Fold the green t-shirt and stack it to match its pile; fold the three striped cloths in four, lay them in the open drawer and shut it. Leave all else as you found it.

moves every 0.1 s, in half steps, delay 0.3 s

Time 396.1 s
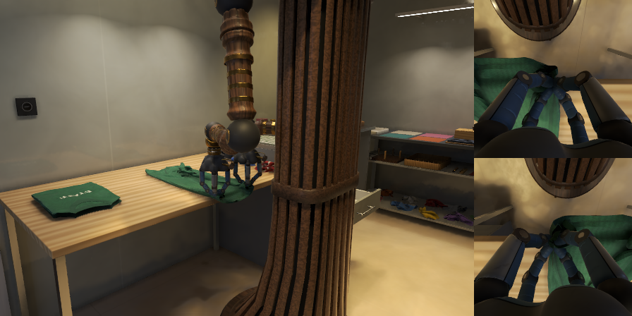C514 R513627646500600500400500499010t500485674i514500673m501514673r488499673e610546610 L475626607500600500501500400006t500512673i512502672m499487673r490502671e505546508

Rt500498500i504500501m500505501r495500501 Li504500501m500496501r495500501
Rr501500500
Rm500499500r501500500 Lr501500500
Lr501500500
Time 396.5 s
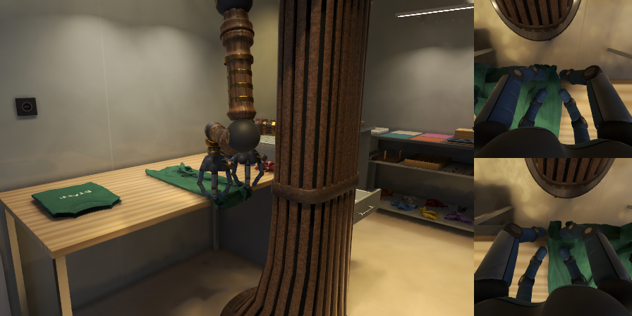C514 R513627646500600500400500499046t500467679i533500679m500532679r467500679e610546610 L475626607500600500501500400045t500532679i533500679m500467679r467500679e505546508

hold
hold
hold
R501486498 L501488498
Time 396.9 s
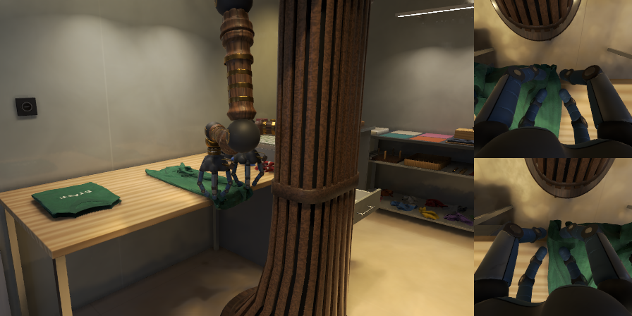C514 R513627646500600500400500499044t500468679i532500679m500532679r468500679e610546610 L475626607500600500501500400044t500532679i532500679m500468679r468500679e505546508

R501474498 L500476500
R500472500 L500472500
R500472500 L500472500
R500472500 L501472498
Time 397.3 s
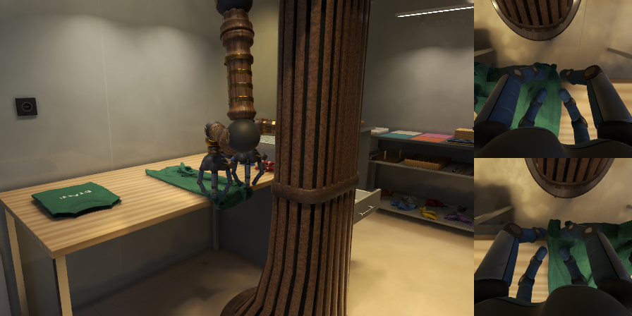C514 R513626646500600500400500499044t500468679i532500679m500532679r468500679e610546610 L475625607500600500501500400044t500532679i532500679m500468679r468500679e505546508

R502472501 L500472500
R500472500 L500474500
R498472503 L498472503
R478472521 L480472525
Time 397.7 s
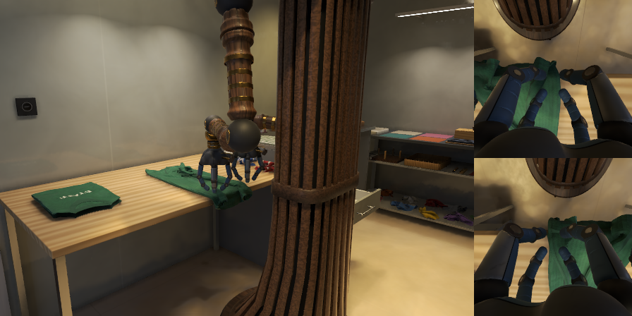C514 R513619647500600500400500499044t500468679i532500679m500532679r468500679e611546610 L475618608500600500501500400044t500532679i532500679m500468679r468500679e505546508

R458472542 L460472545
R447474553 L451474556
R446474555 L448474556
R449472552 L452472554
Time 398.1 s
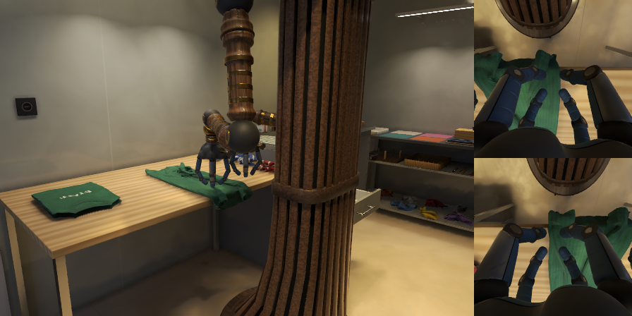C514 R510612650500600501400500499044t500468679i532500679m500532679r468500679e608547612 L472612611500600500501500400044t500532679i532500679m500468679r468500679e504547511

R450472550 L453472552
R451470549 L453472552
R451472549 L453472552
R449472552 L452470554
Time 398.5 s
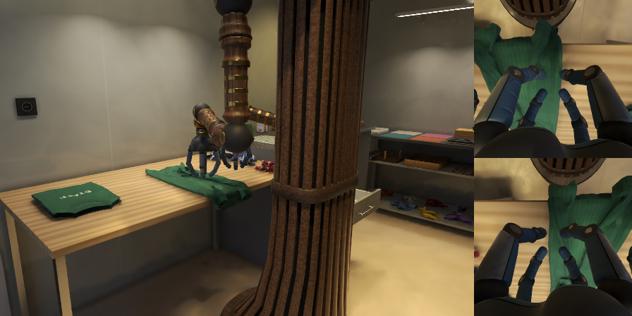C514 R497607662500600500400500499044t500468679i532500679m500532679r468500679e593550619 L460607624501600500501500400044t500532679i532500679m500468679r468500679e500550527

R449472552 L452472554
R449472552 L453472552
R450470550 L453472552
R451470549 L450470553
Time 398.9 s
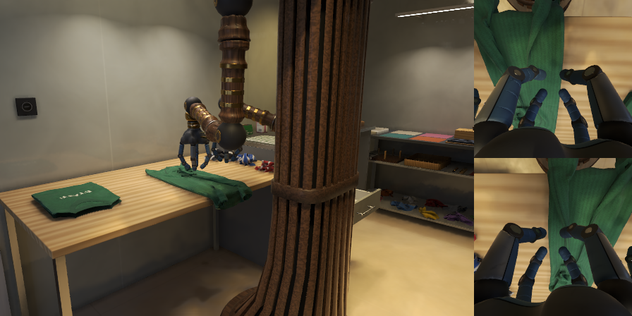C514 R485600674500600500400500499044t500468679i532500679m500532679r468500679e579551627 L449600636501600500501500400044t500532679i532500679m500468679r468500679e495551543

R453474545 L455472549
R473484528 L475482529
R493492507 L493494507
hold
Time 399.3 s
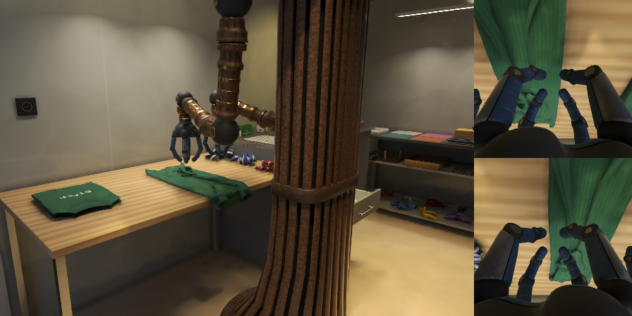C514 R474594685500600500400500499044t500468679i532500679m500532679r468500679e565549636 L438594648501600500501500400044t500532679i532500679m500468679r468500679e489549559

hold
hold
hold
R499502502
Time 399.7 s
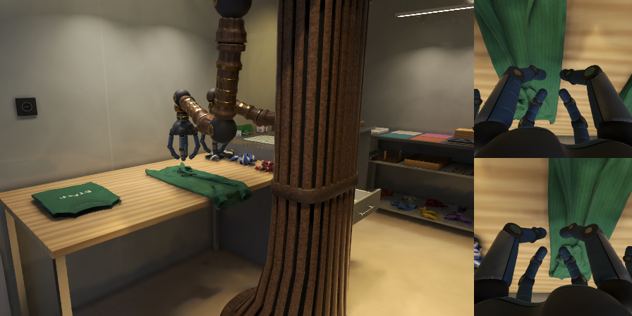C514 R471593687500600500400500499044t500468679i532500679m500532679r468500679e560548639 L436593651500600500501500400044t500532679i532500679m500468679r468500679e487548564

hold
hold
hold
hold
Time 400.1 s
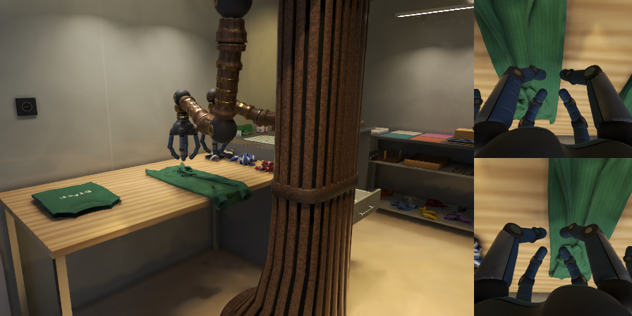C514 R471593688500600500400500499044t500468679i532500679m500532679r468500679e560548639 L435593651500600500501500400044t500532679i532500679m500468679r468500679e487548564

B507500501
B518500502
B528500502
B533500502
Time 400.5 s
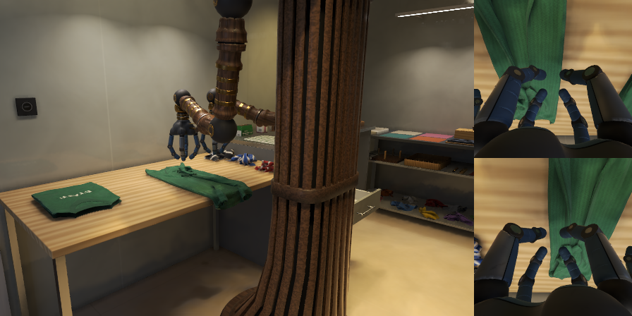C514 R471593688500600500400500499044t500468679i532500679m500532679r468500679e560548639 L435593651500600500501500400044t500532679i532500679m500468679r468500679e487548564

L498502503 B530500502
B521500502
B509500501
hold
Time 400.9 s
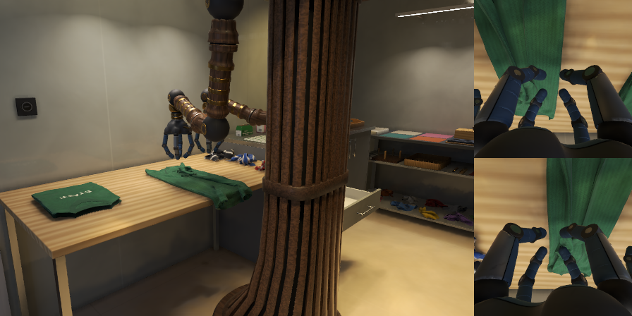C514 R461594696500600500400500498044t500468679i532500679m500532679r468500679e552548647 L426594659500600500502500400044t500532679i532500679m500468679r468500679e479548571

hold
hold
hold
hold
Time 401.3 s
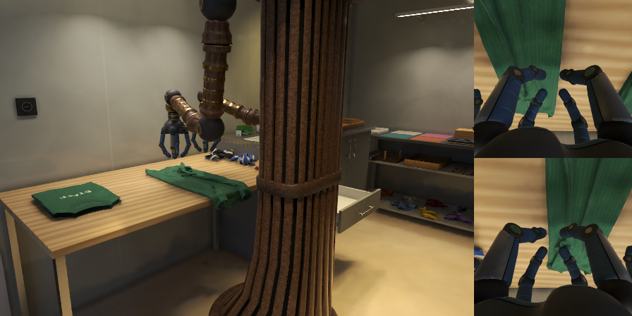C514 R459593698500600500400500498044t500468679i532500679m500532679r468500679e548548650 L423593661500600500502500400044t500532679i532500679m500468679r468500679e476548574

hold
hold
hold
R505496496
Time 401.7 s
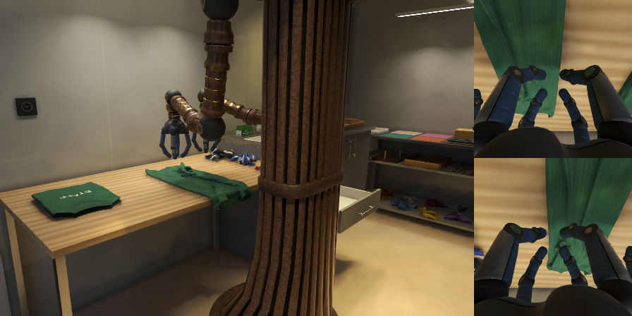C514 R458594698500600500400500498044t500468679i532500679m500532679r468500679e548548651 L423593661500600500502500400044t500532679i532500679m500468679r468500679e476548575

R501500498
R500508500e495508504 L500508500e498508506
R500522500e495522504 L499522502e498522506
R501536498e496534502 L500536500e498534503
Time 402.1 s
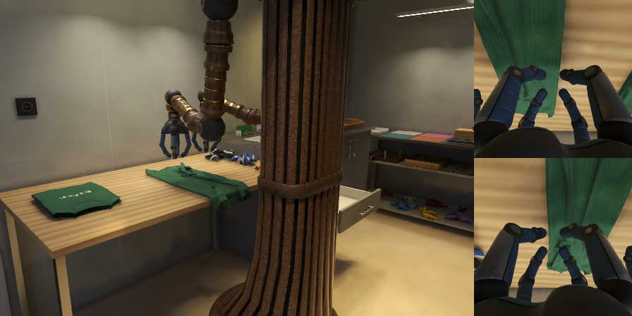C514 R459593698500600500400500498044t500468679i532500679m500532679r468500679e548548651 L423593661500600500502500400044t500532679i532500679m500468679r468500679e476548574

R501546498e499540502 L501546498e499540502
R501548498e499542502 L502550497e500542500
R501544498e497540500 L502544497e499540502
R502538497e496538502 L501536498e498538503
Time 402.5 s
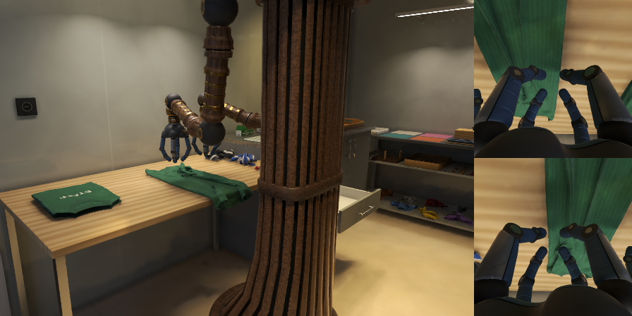C514 R458598698500600500400500498044t500468679i532500679m500532679r468500679e548553651 L423598661500600500502500400044t500532679i532500679m500468679r468500679e476552575

R503536500e498538503 L501536498e498538503
R503536500e496538502 L501536498e499538504
R501536498e496538502 L501536498e499538504
R501532498e495538504 L503532500e497538505
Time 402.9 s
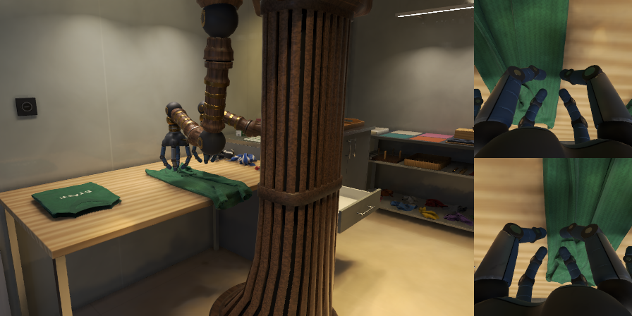C514 R458610698500600500400500498044t500468679i532500679m500532679r468500679e548562650 L423610661500600500502500400044t500532679i532500679m500468679r468500679e476562574

R501522498e494536505 L501524498e495536507
hold
R501500498
hold
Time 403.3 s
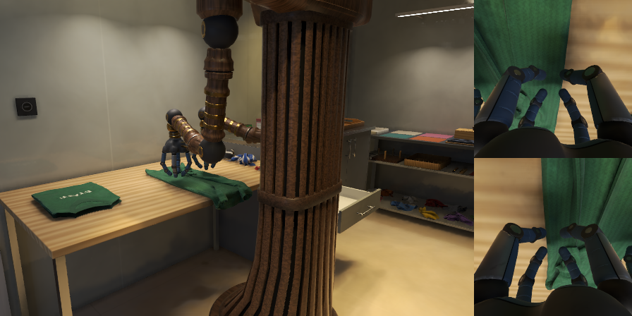C514 R458618698500600500400500498044t500468679i532500679m500532679r468500679e548571651 L423618661500600500502500400044t500532679i532500679m500468679r468500679e476571574

hold
hold
R479494522 L479494522
R458490546 L455490546
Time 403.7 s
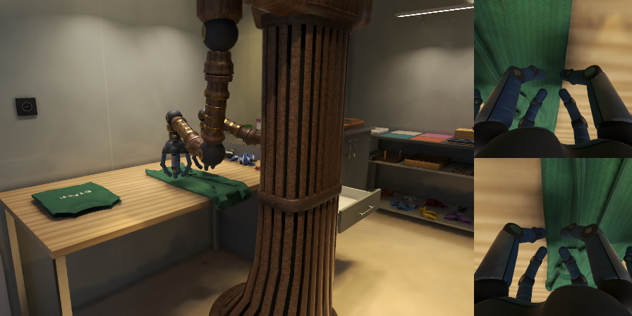C514 R458618698500600500400500498044t500468679i532500679m500532679r468500679e548573651 L423618661500600500502500400044t500532679i532500679m500468679r468500679e475573574

R450488557 L445488557
R451488556 L449488555
R452486554 L451486551
R455484554t500499500i501500500m500501500r499500500 L451484551502502501500i501500500m500499500r499500500
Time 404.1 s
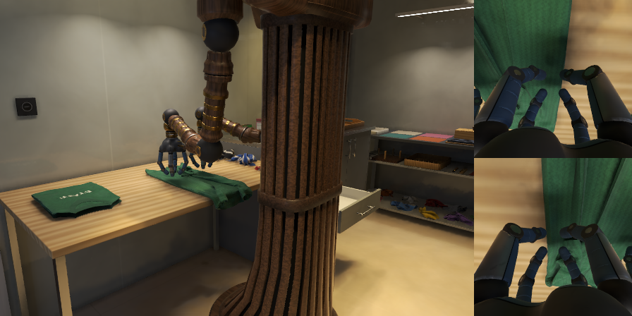C514 R454617703500600500400500498044t500468679i532500679m500532679r468500679e543571655 L418617666500600500502500400044t500532679i532500679m500468679r468500679e472571581

R453484552502502501500 L450484550
R451488551 L450488550
R454492548 L453492550502500504500
R455496546504500505500 L452496547504500505500
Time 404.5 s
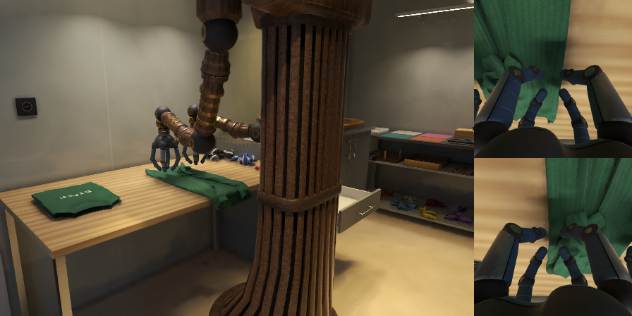C514 R441614718501600500400501498045t500468679i532500679m500532679r468500679e530565664 L405614680501600499501499400045t500532679i532500679m500468679r468500679e464565595

R456496545 L454498544504500505500
R456496545504500505500 L457496543505500503500
R456496545505500506500 L454496544507500505500
R456498545 L454498544505500506500
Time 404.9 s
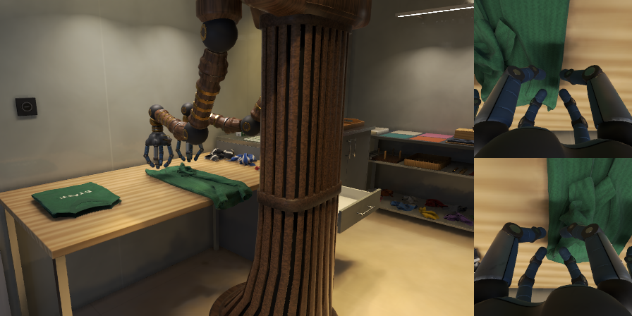C514 R430614729499600501400499499046t500467679i533500679m500533679r467500679e519558672 L393614691499600500501500400045t500532679i533500679m500467679r467500679e457557606

R454498544505500503500 L456498545504500505500
R457496540505500506500 L458498542505500503500
R477498523 L475496521
R495496504 L495496504
